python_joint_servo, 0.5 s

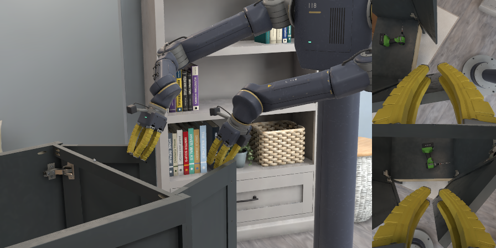R joints 58 45 -77 92 -163 79 45, 702 -338 831, 49 -12 -86, -24 -97 0, 17. L joints 72 18 -98 83 99 -54 173, 612 -70 835, 5 -50 -86, -100 -10 0, 17. Camera 1824 972 1341, -70 -68 -23, -69 72 -3
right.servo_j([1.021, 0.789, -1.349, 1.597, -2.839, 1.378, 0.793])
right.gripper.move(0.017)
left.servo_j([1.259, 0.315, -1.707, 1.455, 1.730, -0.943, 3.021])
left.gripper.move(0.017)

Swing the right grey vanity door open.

right.servo_j([1.031, 0.893, -1.440, 1.723, -2.868, 1.374, 0.941])
right.gripper.move(0.016)
left.servo_j([1.595, 0.315, -2.282, 1.602, 1.838, -0.400, 3.001])
left.gripper.move(0.016)
